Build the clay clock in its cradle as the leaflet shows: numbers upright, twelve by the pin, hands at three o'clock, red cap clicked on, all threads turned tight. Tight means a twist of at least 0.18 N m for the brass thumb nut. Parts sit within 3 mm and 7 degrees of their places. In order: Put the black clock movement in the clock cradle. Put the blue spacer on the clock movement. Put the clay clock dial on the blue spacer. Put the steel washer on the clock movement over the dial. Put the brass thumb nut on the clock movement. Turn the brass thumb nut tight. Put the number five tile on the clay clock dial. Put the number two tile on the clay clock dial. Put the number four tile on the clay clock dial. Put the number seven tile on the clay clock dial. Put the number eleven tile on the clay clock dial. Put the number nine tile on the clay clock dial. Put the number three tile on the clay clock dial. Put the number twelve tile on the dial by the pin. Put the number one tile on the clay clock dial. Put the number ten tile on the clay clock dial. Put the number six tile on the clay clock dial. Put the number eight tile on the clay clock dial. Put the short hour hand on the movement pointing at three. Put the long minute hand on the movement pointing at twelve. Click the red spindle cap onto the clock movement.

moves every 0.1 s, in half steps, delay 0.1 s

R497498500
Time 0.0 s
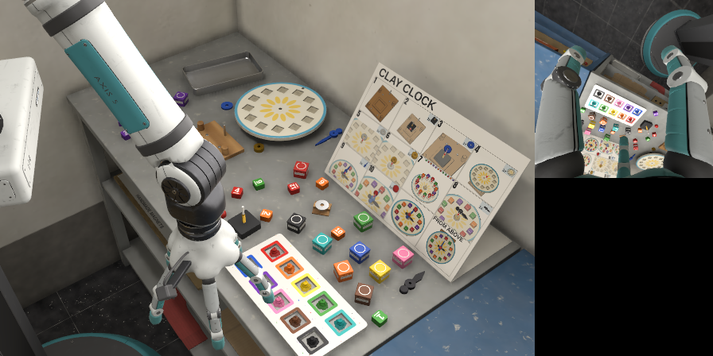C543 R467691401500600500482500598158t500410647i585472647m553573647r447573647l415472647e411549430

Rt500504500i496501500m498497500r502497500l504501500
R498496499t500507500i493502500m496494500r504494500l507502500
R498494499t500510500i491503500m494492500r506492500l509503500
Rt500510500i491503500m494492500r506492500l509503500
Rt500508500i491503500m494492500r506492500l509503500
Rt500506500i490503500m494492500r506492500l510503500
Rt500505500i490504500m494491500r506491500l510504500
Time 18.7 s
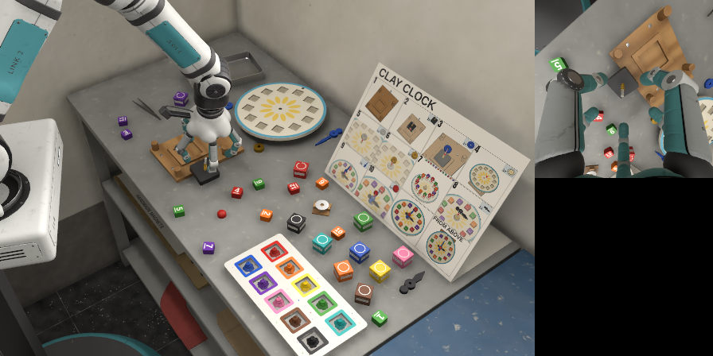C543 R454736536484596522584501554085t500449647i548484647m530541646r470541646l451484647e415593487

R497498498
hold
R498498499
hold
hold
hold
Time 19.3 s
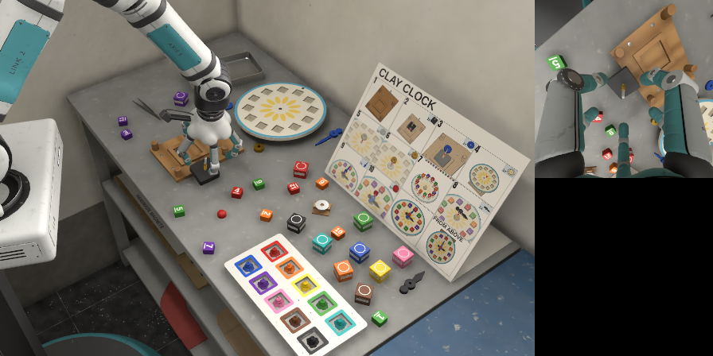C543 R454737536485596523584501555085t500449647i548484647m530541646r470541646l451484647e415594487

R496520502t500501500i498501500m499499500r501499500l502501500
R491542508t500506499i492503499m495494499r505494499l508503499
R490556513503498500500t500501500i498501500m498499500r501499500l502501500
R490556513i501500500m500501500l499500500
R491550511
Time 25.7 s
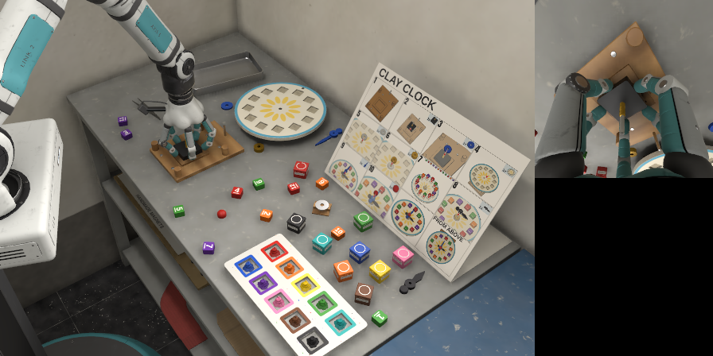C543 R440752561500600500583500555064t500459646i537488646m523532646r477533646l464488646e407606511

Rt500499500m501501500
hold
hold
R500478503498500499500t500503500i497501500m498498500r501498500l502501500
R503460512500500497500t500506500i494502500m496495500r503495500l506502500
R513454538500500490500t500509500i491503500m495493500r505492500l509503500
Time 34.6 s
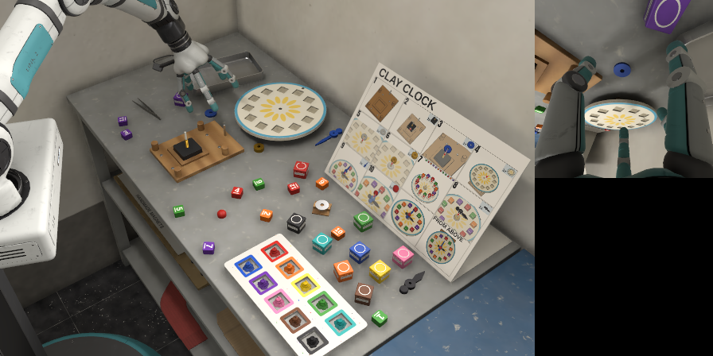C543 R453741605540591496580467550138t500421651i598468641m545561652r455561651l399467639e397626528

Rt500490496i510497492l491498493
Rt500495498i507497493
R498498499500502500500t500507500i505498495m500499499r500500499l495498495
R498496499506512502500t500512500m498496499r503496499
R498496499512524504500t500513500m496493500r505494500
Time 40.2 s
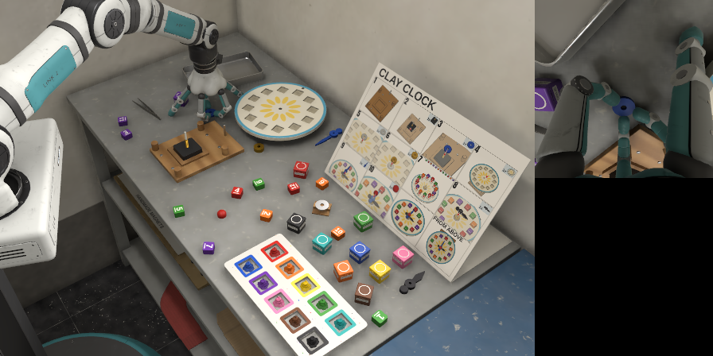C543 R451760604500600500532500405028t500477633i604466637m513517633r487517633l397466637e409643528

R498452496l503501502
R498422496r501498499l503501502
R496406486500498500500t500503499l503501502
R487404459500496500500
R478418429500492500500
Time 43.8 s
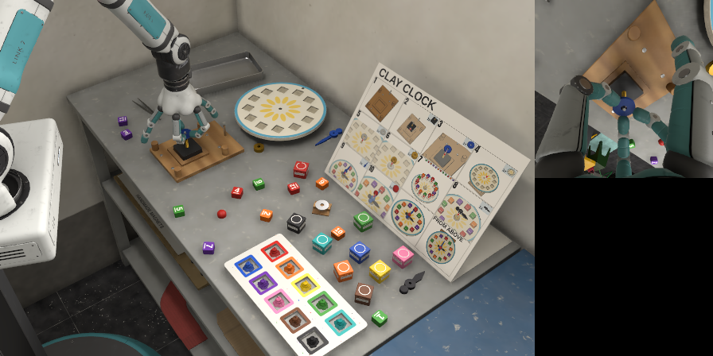C543 R439743560500600500547500412028t500478632i597468641m513517633r487517633l403469641e403600507

R498514499
R498510499
R498512499
R500516497
R500518497
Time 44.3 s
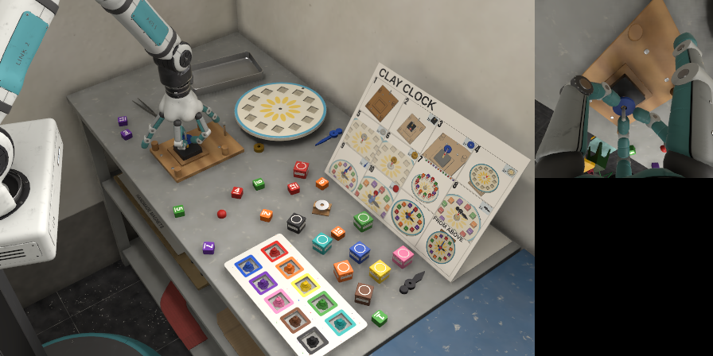C543 R439747561500600500547500412028t500478632i599468640m513517633r487517633l401468640e405603509

R498516499
R497514498i499500500r502499499
R497512498m498498499l501500500
Ri499501500
Ri499501501r502498499l501501501
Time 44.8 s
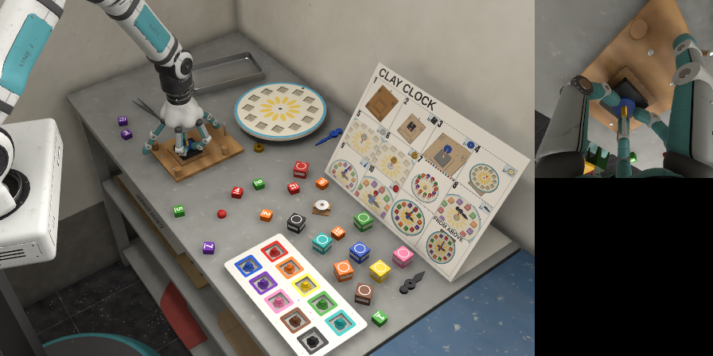C543 R439752560500600500547500412028t500478632i598468640m513517633r487517633l401468640e406606511

hold
hold
hold
Rt500501499m499499499r501499499
R500496497t500501500m500499500r500500499
Rt500499500m500501500r500501500
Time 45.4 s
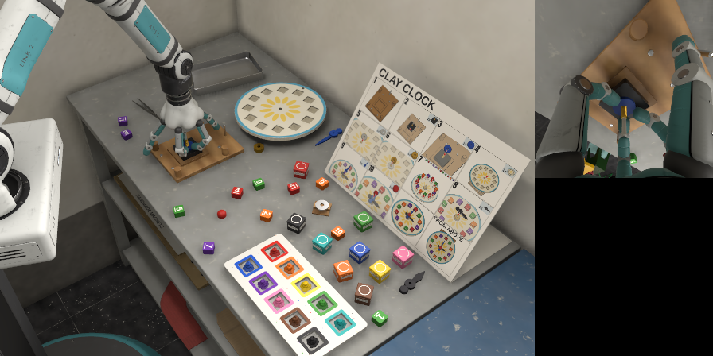C543 R439752560500600500547500412028t500477632i597469641m513517633r488518633l402469641e406606511

Rm501501500r499501500
R498498499t500498500i501500499m501502500r499502500l499499499
Rt500495500i508497494m503505500r496505500l492497494
Ri511496492l489496492
Ri512496491l489496492
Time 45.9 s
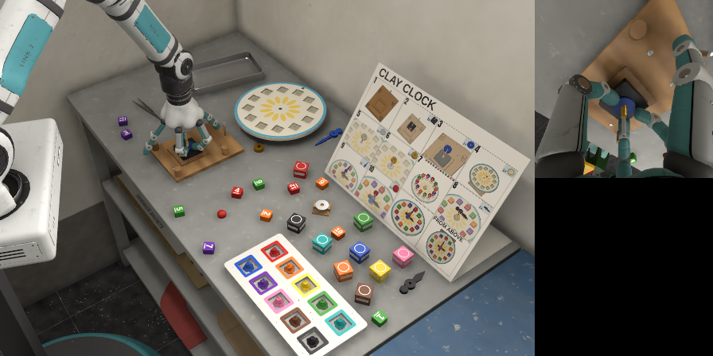C543 R439752560500600500547500412033t500475632i599468639m514520633r486520633l400468639e406606511

Rr499501500l492498494
Rt500500501i505498496l496499496
R498494499
R498482499
R498470499
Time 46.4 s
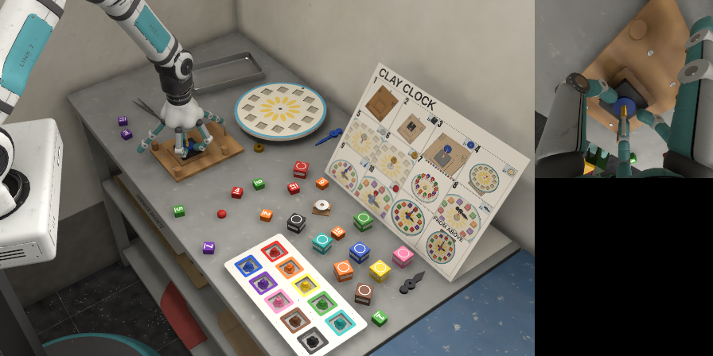C543 R439752561500600500547500412040t500472633i612463630m516523633r484523633l389464630e406606511

R500464497
R498466496
R497478498
Rl499500500
R498498499
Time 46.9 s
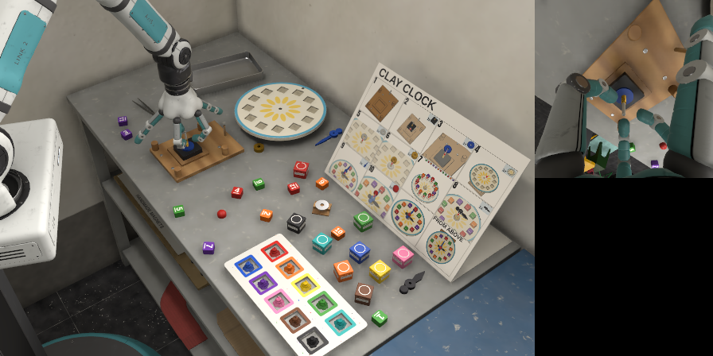C543 R439745560500600500547500412040t500472633i612463629m516523633r484523633l388464629e404601508

hold
hold
Rt500493506i497501503m505506506r495506506l504501504
Rt500478513i488504509m516521514r484521515l512504510
Rt500456514i479507514m526536514r474535515l521507514
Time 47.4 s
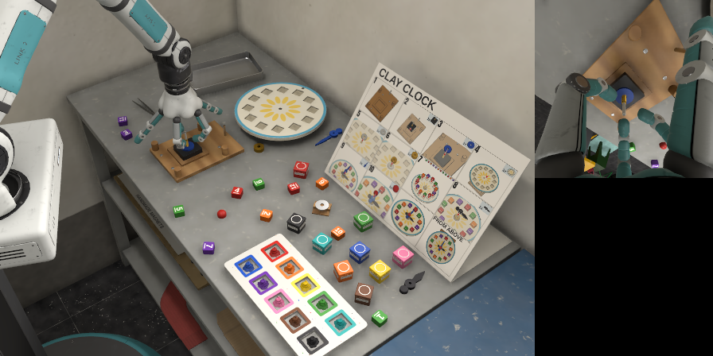C543 R439745561500600500547500412049t500468637i611464631m519526637r481526637l389464631e404601508

Rt500452507i478508513m530541506r470541506l523507513
Rt500463500i485505508m520527500r480528500l516505508
Rt500480498m511516497r489516497
hold
Rm502503499r498503499
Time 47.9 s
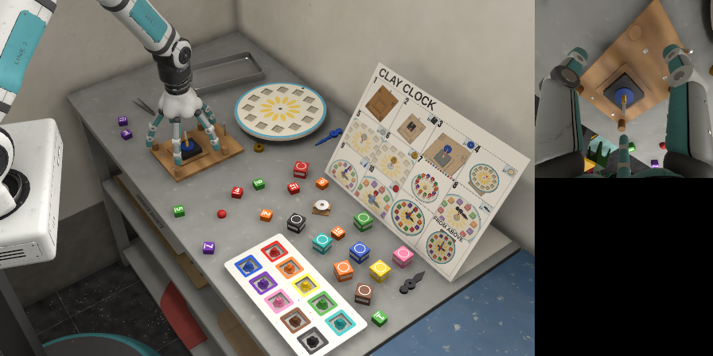C543 R439745561500600500547500412158t500411647i587472646m551571647r449571647l414472646e404601508

R500496497t500505500i497501501m499499500r500499500l503501501
Rt500508500i494502500m497495500r503496500l506502500
R500494497t500510499i492503500m495493500r505493500l508503500
Rt500509500i491503500m494492500r506492500l509503500
Rt500508500i491503500m494492500r506492500l509503500
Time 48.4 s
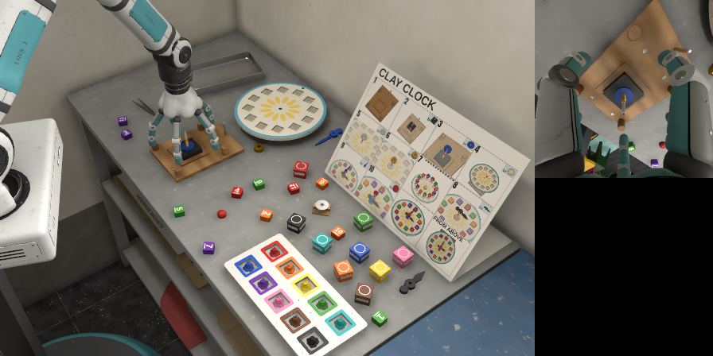C543 R439744560500600500547500412146t500420647i579475647m548566647r452566647l422475647e404601508

Rt500506500i490503500m494492500r506492500l510503500
Rt500505500i490503500m494491500r506492500l510503500
Rt500505500i490503500m494491500r506492500l511503500
Rt500506500i489503500m494491500r506492500l511503500
Rt500507500i489503500m494491500r506491500l511503500
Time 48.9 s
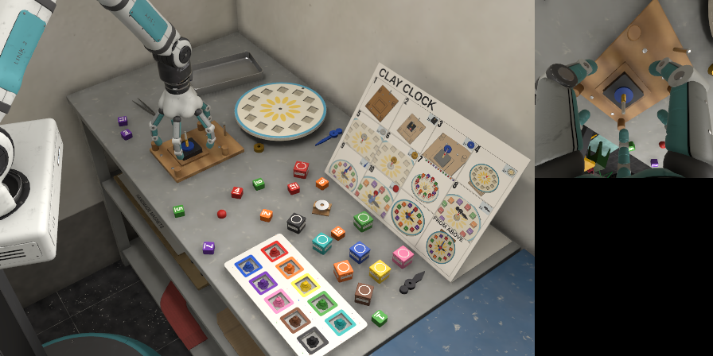C543 R439744560500600500547500412118t500430647i563479647m538553647r461554647l437480647e404601508

Rt500508500i491503500m497497500r505492500l504501500
Rt500508500i496502500m497496500r502497500l504502500
Rt500508500i497501500r502498500l503501500
Rt500499499i496502499m497496499r503496499l505502499
Rt500502500i490503499m494492499r506491499l510503499
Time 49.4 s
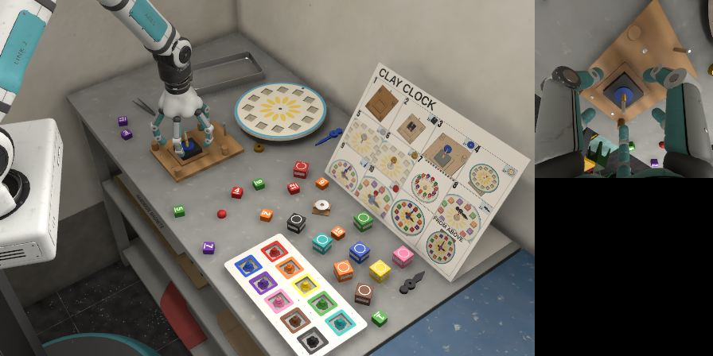C543 R439744560500600500547500412098t500442647i553483647m533545647r467546647l446482647e404601508

R498494499t500503500i501500500m501500500r500500499l501500500
R498476499i499500500m499499500r501499500l502501500
R498452499500498500500i504499500m503503500r497504500l496499500
R502426497500490497500l497499500
R511414496499480494500
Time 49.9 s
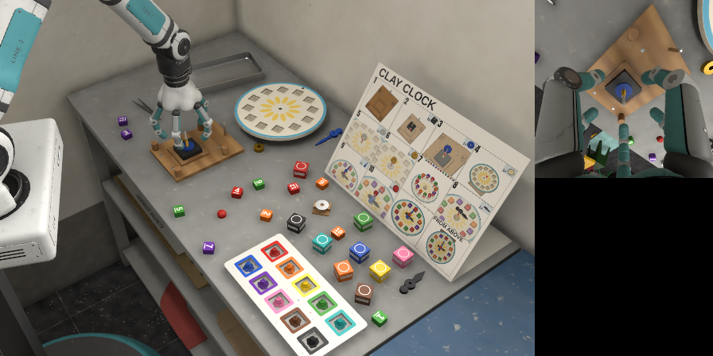C543 R439737561500600500548500412093t500444647i551484646m532543646r468543646l449484646e402598506

R525440497496458489500
R537478499491440485500
R543500501490432484500
R544502502490430484500
R543502501488428483500
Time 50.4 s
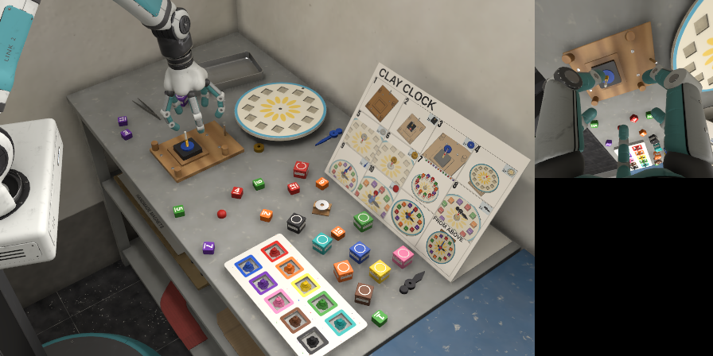C543 R448728561512599497582488445095t500444647i552483646m533544646r467545646l448483646e400593501

R540502501487430484500
R540500504484430485500
R539500506484432485500
R538498507482432483500
R537498509481432485500
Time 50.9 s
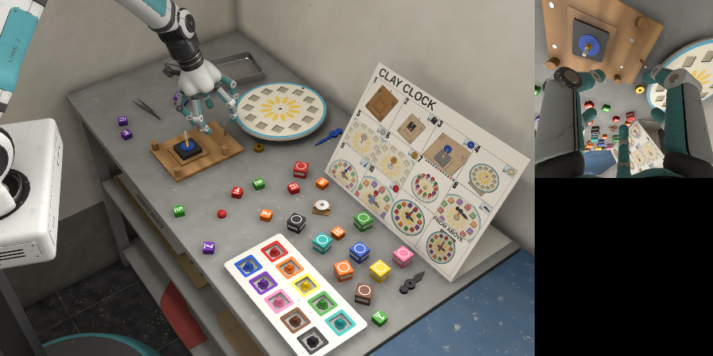C543 R460729562528596497596472508095t500444647i552483646m533544646r467545646l448483646e402596503

R535498510478432485500
R535498510478432485500
R533496513478434485500
R533494513477434484500
R532496515474434484500
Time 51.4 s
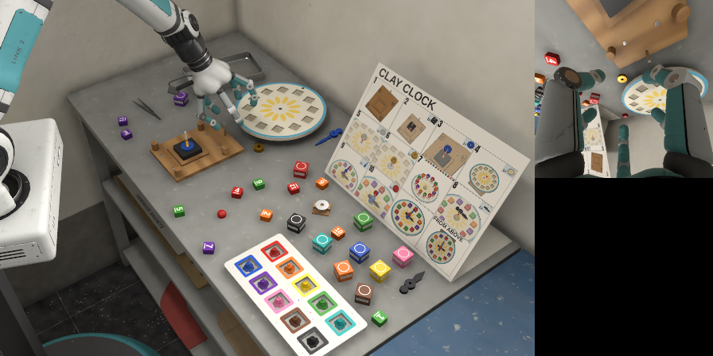C543 R470728566542591501566469568095t500444647i552483646m533544646r467545646l448483646e403599505

R529496515474436484500
R528496517474436484500
R526494518472436483500
R525494520470438484500
R522494520470438484500
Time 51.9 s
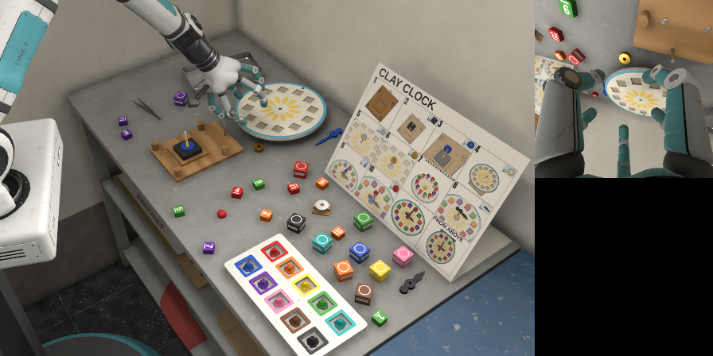C543 R478728571552585507510486598095t500444647i552483646m533544646r467545646l448483646e405601507

R521496519470438484500
R521496519470440484500
R519496521468440482500
R517496521469440481500
R514496521469442481500
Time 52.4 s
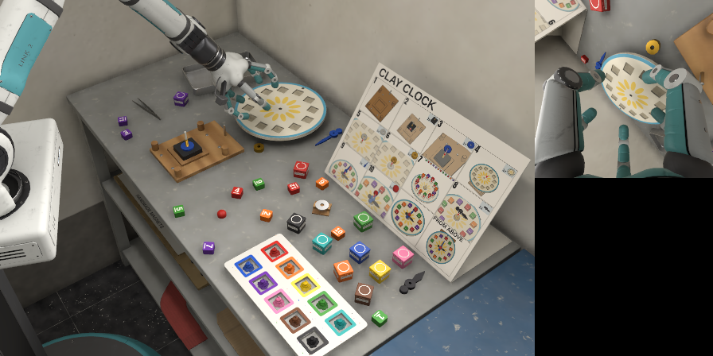C543 R485727578559579514455518588095t500444647i552483646m533544646r467545646l448483646e407604509

R514496521467442481500
R513496523465442480500
R510496523466442478500
R508498522466444478500
R508500522465444480500
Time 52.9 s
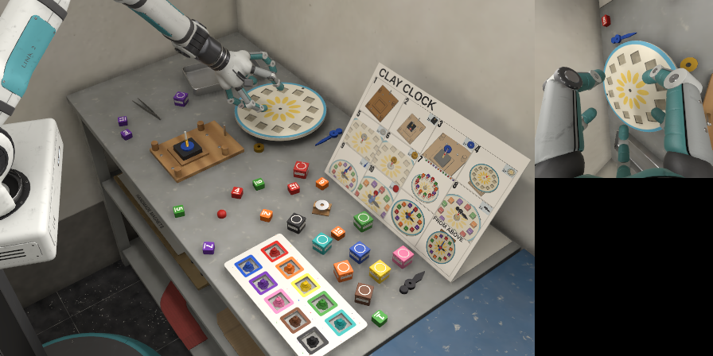C543 R488727584563574523425551542095t500444647i552483646m533544646r467545646l448483646e408607511

R508500522465444480500
R507498521465446477500
R504500521466446475500
R501502521465446477500
R502502520465446477500
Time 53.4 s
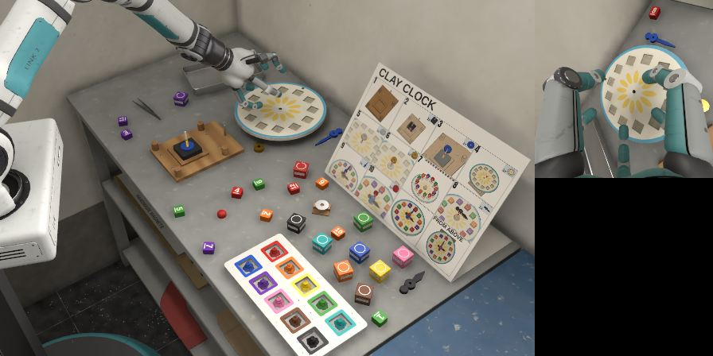C543 R490727591564570532431570483095t500444647i552483646m533544646r467545646l448483646e409610512

R502500520464446474500
R499502517466448475500
R498504516467452477500
R499504514472458478500
R498502512477464481500
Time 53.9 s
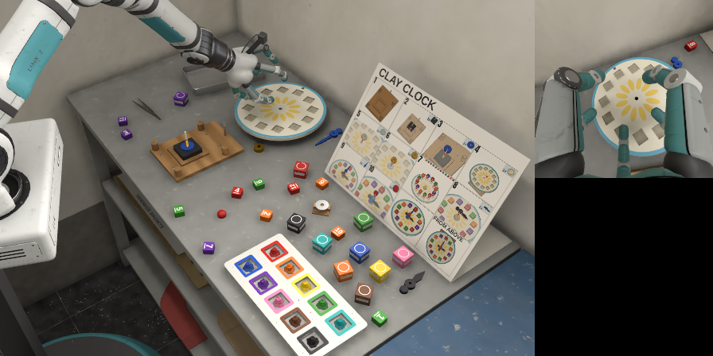C543 R491729597562568540467568434095t500444647i552483646m533544646r467545646l448483646e411612513

R498500509481470485500
R498500506484478488500
R498500503492488494500
hold
hold
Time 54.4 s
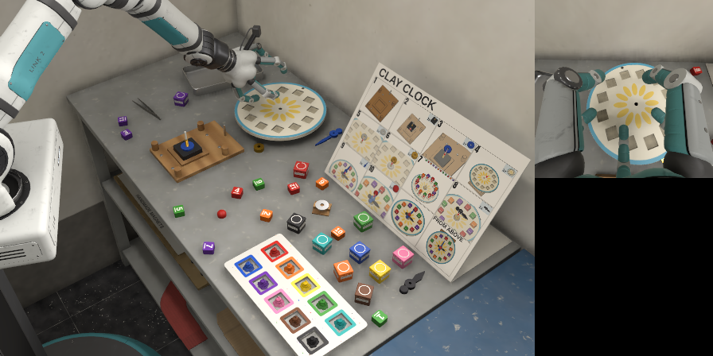C543 R491729599561567543490560421095t500444647i552483646m533544646r467545646l448483646e411614514

hold
B501498501
B503492505
B506482511
B509472517
B512464522
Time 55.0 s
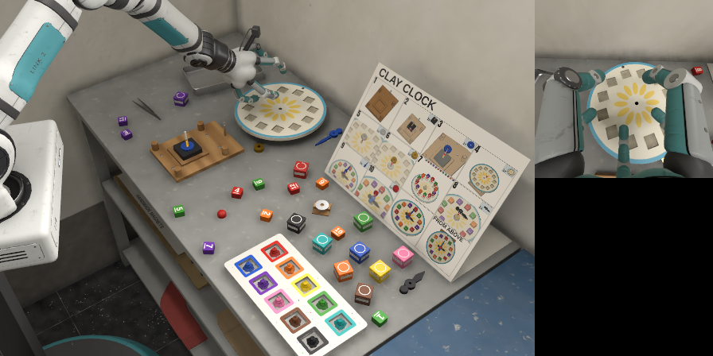C543 R490730599560567544491560421095t500444647i552483646m533544646r467545646l448483646e412614512

B515456526
B518450530
B520444534
B521440537
B522437539
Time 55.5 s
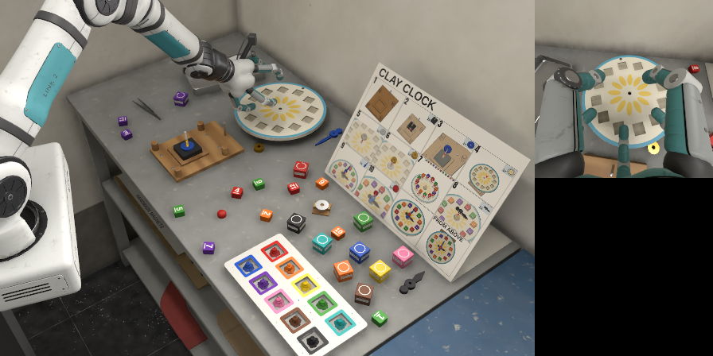C543 R487729589555567550499560420095t500444647i552483646m533544646r467545646l448483646e419614495

B523436540
B524435540
B523436539
B522438538
B521442536
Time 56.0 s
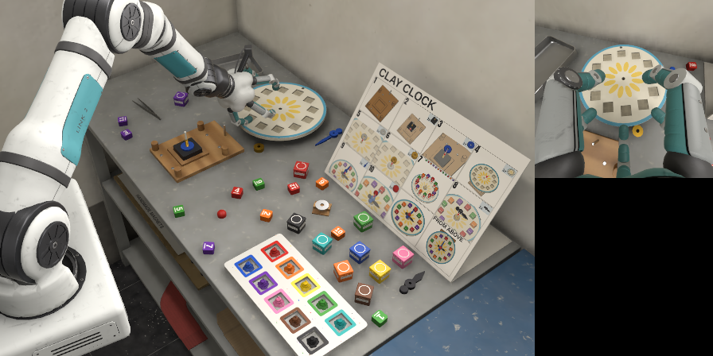C543 R485729577547567557510560421095t500444647i552483646m533544646r467545646l448483646e430614474

B519447533
B516453529
B513461524
B511469519
B508477514
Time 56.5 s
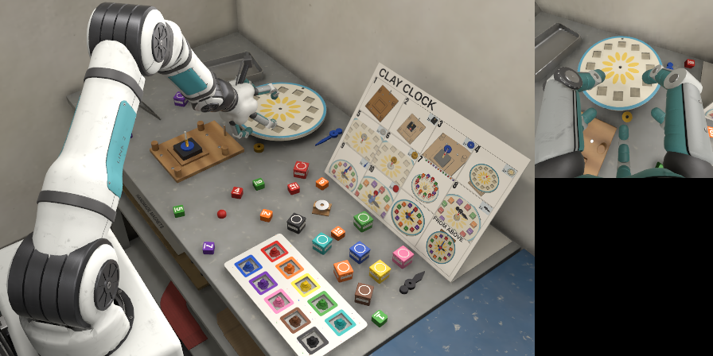C543 R484729566540567563520560423095t500444647i552483646m533544646r467545646l448483646e442614458

B504486509
hold
hold
hold
hold
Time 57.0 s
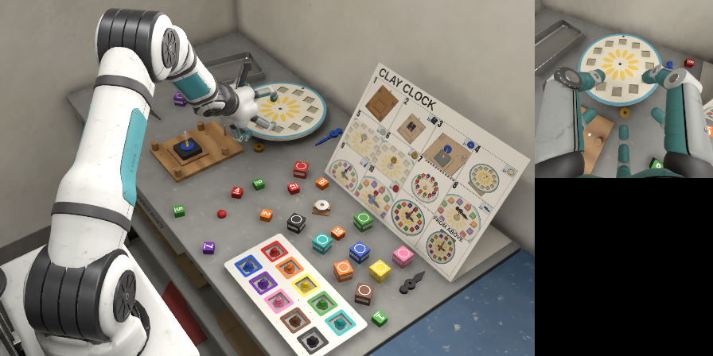C543 R483729564538567564522560423095t500444647i552483646m533544646r467545646l448483646e445614455

hold
hold
hold
hold
R502514497
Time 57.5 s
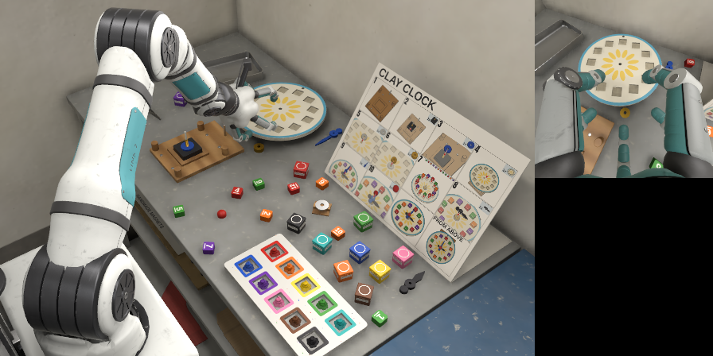C543 R483729564538567564522560423095t500444647i552483646m533544646r467545646l448483646e445614454

R505530497
R505536497
R504528498
R501516496
hold
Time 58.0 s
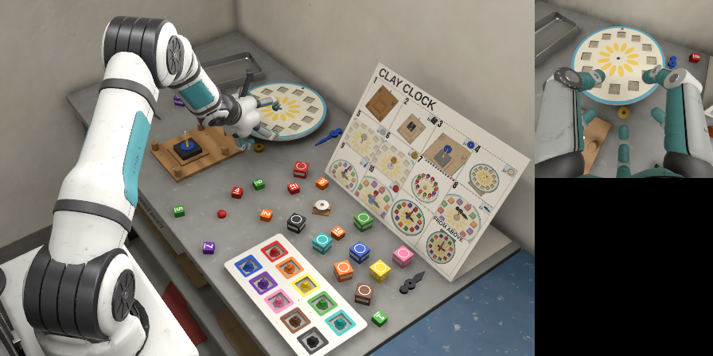C543 R485737564538567564522560423095t500444647i552483646m533544646r467545646l448483646e446619457

hold
hold
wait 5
R505504507t500497499i504499500m502503500r498503500l497499500
R511512519t500497499
R514516524498500499500t500498500
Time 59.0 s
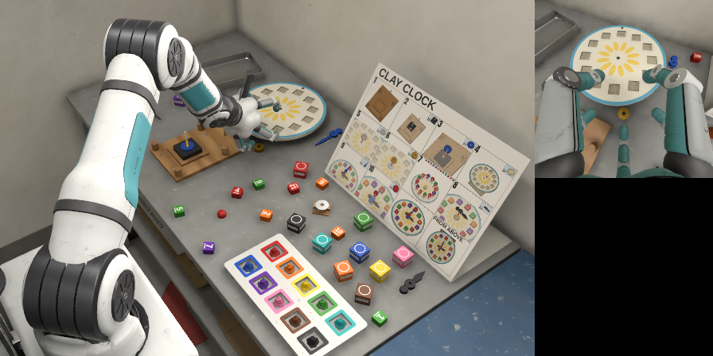C543 R485738565538567564522560423098t500443646i554483646m534545646r466546646l446483646e446620457

R515516522
R514514521501500498500
R509512517
R505508509
R502504501
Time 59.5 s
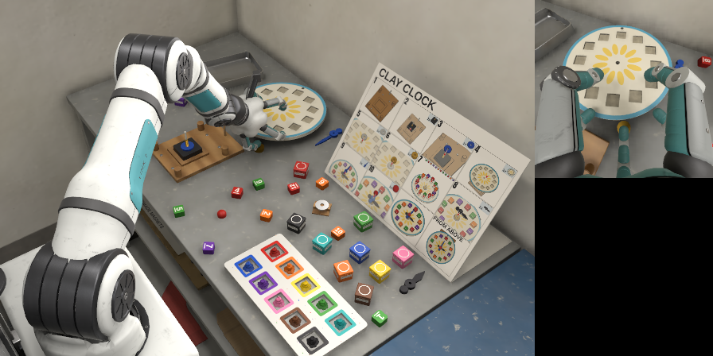C543 R489743572539567563522560423101t500442647i556482646m535547646r465547646l445482646e448628461

R500504497
R498504496
R498504496
R500502497
hold
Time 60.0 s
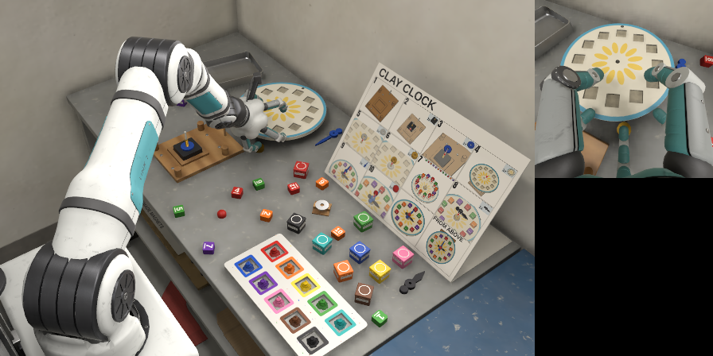C543 R489744572539567563522560423100t500442647i556482646m535547646r466547646l445482646e448630461

R500500497r500501501
hold
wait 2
R503498492r499502500
R507498485r498503500
R508498481
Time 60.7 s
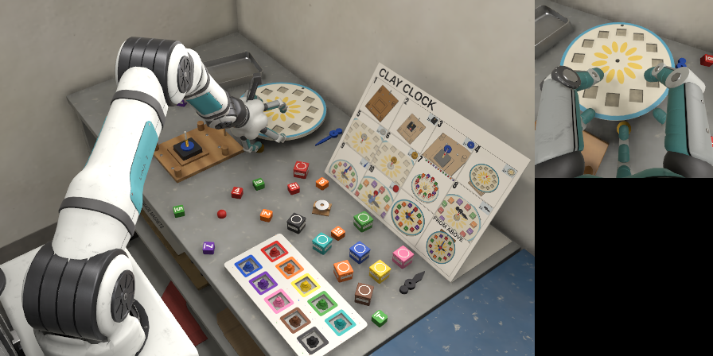C543 R489745571539567563522560423100t500441647i556482646m535547646r466546647l445482646e448630461

R505498481
R505498481
R508498481r498504500
R508498481r498505500
R508498481
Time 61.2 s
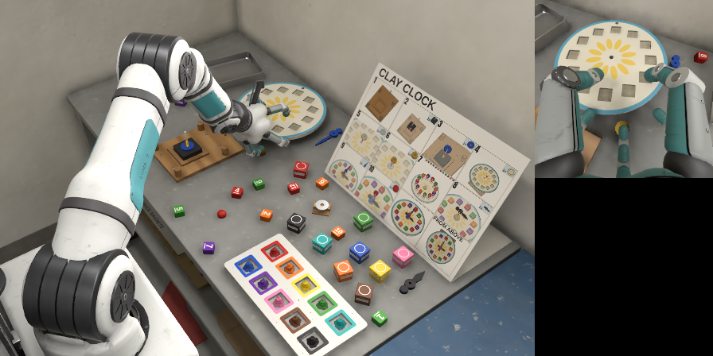C543 R491745567539567563522560423100t500441647i556482646m535547646r466545646l445482646e449627460

R506500479
R506500479r498505501
R505500481
R505498481r498506501
R507498482
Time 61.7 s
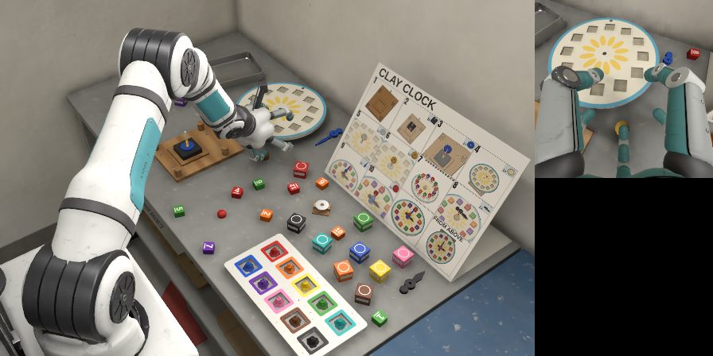C543 R492745563539567563522560423100t500441647i556482646m535547646r466545647l445482646e451625459

R507500482r498507500
R506500479
R505500481
R504500488
R502500494r497507499
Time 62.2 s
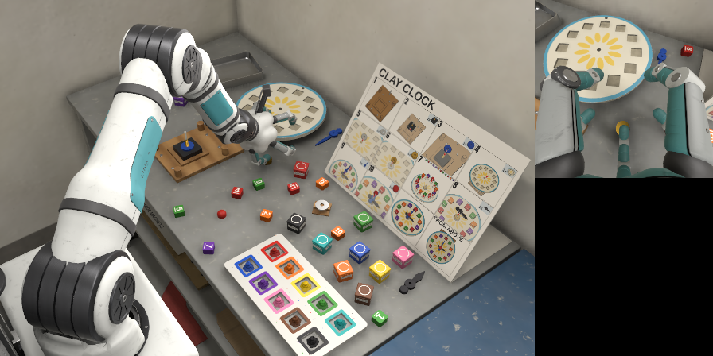C543 R494744559539567563522560423100t500441647i556482646m535547646r466546647l445482646e452623457

hold
hold
R492486497505498497500t500501500i499500500m499499500r499504500l501500500
R484474498511498493500t500505500i495501500m497496500r502497500l504501500
R466474501521496486500t500508500i492502500m495494500r505491500l508503500
